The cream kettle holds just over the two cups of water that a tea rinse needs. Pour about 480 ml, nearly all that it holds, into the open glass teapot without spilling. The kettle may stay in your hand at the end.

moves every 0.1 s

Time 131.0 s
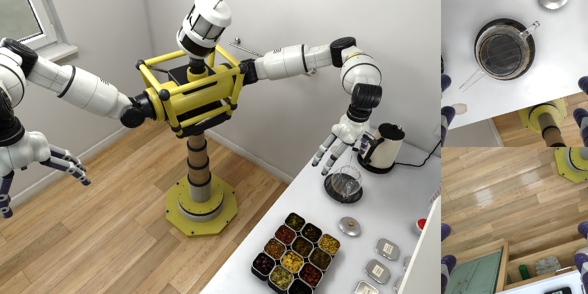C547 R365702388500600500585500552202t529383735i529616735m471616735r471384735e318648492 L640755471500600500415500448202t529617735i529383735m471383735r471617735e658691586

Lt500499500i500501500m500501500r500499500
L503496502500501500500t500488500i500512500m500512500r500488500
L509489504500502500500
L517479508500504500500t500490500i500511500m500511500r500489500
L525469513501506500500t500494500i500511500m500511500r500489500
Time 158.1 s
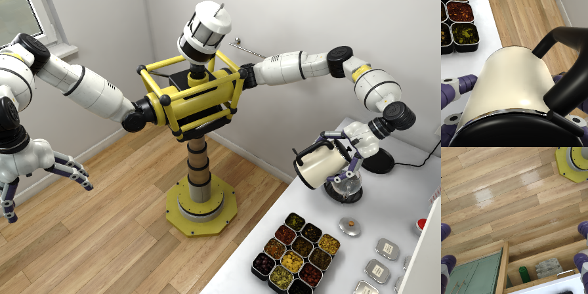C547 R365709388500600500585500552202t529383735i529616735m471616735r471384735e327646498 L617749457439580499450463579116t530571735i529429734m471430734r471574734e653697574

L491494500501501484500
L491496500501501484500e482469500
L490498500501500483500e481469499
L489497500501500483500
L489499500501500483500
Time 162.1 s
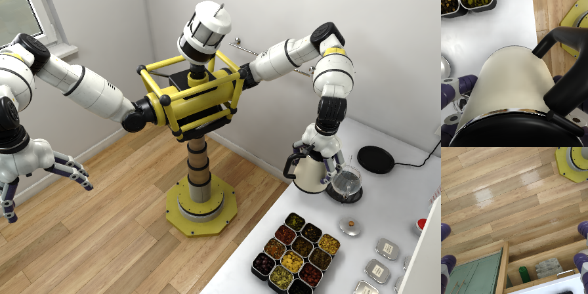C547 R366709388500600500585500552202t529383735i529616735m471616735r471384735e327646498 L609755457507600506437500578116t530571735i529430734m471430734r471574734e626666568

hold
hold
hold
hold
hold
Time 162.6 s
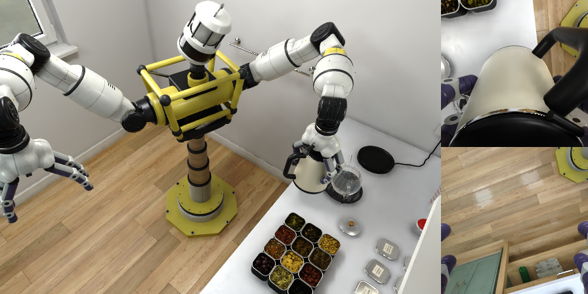C547 R366709388500600500585500552202t529383735i529616735m471616735r471384735e327646498 L609755457507600506437500578116t530571735i529430734m471430734r471574734e626666568

hold
hold
hold
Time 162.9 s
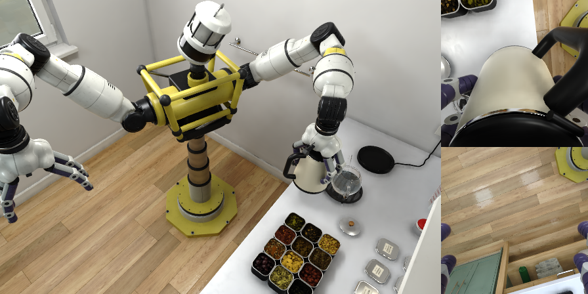C547 R366709388500600500585500552202t529383735i529616735m471616735r471384735e327646498 L609755457507600506437500578116t530571735i529430734m471430734r471574734e626666568

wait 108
Lt499467495i501550490m501550490r501448491
done
